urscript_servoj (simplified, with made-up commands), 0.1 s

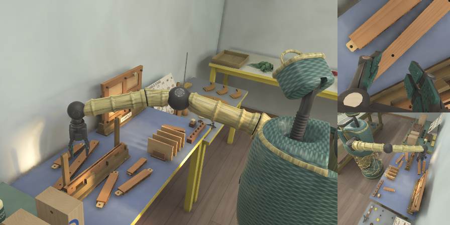R joints 101 -4 58 40 123 78 85, 978 104 90, 0 0 -100, -74 -67 0, 59. Torso joints 529. Base. Camera 88 1049 995, 36 -81 -46, -89 -45 8
servoj([1.7646, -0.0630, 1.0062, 0.6993, 2.1490, 1.3696, 1.4783])
rq_move(120)
set_torso([0.529])
set_base([0.000, 0.000, 0.0000])

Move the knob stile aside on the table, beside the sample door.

servoj([1.7478, -0.0801, 0.9929, 0.6545, 2.1616, 1.3718, 1.6150])
set_base([0.000, 0.000, -0.0004])
